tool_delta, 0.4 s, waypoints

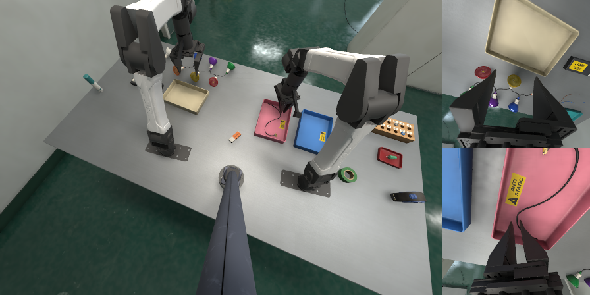R 290 585 410, 0 100 4, -98 1 -19, 14. L -150 497 557, 1 100 -2, -98 2 22, 75. Camera 619, 0 93 36, 100 0 0

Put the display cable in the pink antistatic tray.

R485502427500498500500 L500500500
